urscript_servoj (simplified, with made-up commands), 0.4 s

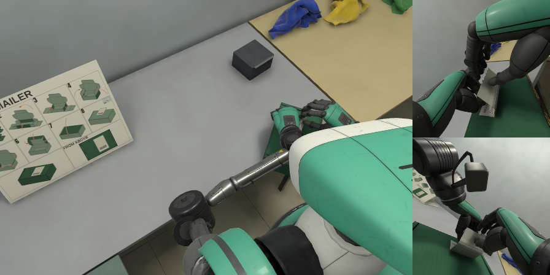R joints -52 42 28 133 -21 17 66, 379 -268 942, 69 36 -63, 56 28 78, 15, tips 15 32 124, 21 62 125, 4 62 125, -13 62 122, -27 64 109. L joints 52 0 -83 96 -7 -68 70, 418 -239 886, 32 -26 -91, -82 40 -40, 2, tips 15 -41 123, 21 -58 126, 4 -58 125, -12 -58 122, -28 -61 109. Torso joints 268. Base. Camera 14 300 1777, 45 -26 -85, -47 -88 2
right: servoj([-0.9106, 0.7248, 0.4856, 2.3248, -0.3710, 0.2968, 1.1517])
right: rq_move(215)
right: set_thumb([0.015, 0.032, 0.124])
right: set_index([0.021, 0.062, 0.125])
right: set_middle([0.004, 0.062, 0.125])
right: set_ring([-0.013, 0.062, 0.122])
right: set_little([-0.027, 0.064, 0.109])
left: servoj([0.9051, 0.0061, -1.4434, 1.6773, -0.1144, -1.1829, 1.2300])
left: rq_move(249)
left: set_thumb([0.015, -0.041, 0.123])
left: set_index([0.021, -0.058, 0.126])
left: set_middle([0.004, -0.058, 0.125])
left: set_ring([-0.012, -0.058, 0.122])
left: set_little([-0.028, -0.061, 0.109])
set_torso([0.268])
set_base([0.000, 0.000, 0.0000])

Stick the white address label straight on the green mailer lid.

right: servoj([-0.9267, 0.7062, 0.5009, 2.3118, -0.3697, 0.3309, 1.1464])
right: rq_move(155)
right: set_thumb([0.015, 0.018, 0.124])
right: set_index([0.021, 0.074, 0.125])
right: set_middle([0.004, 0.074, 0.125])
right: set_ring([-0.012, 0.073, 0.122])
right: set_little([-0.027, 0.075, 0.109])
left: servoj([0.9024, 0.0036, -1.4490, 1.6622, -0.1174, -1.1762, 1.2324])
left: rq_move(212)
left: set_thumb([0.014, -0.027, 0.126])
left: set_ring([-0.013, -0.058, 0.122])
set_base([0.000, 0.000, -0.0001])
